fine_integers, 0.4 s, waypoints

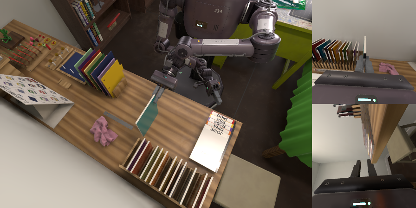R 410 194 37, 78 62 0, 0 1 -100, 20. L 640 -90 285, 97 -12 -22, -12 -99 1, 6. Base. Camera 929 99 950, -37 -23 -90, -40 92 -8
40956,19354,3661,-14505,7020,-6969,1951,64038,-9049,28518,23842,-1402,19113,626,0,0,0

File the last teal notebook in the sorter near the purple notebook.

40914,19438,3668,-14517,7004,-6968,1951,64083,-8958,28667,23840,-1300,19347,33,3,8,2
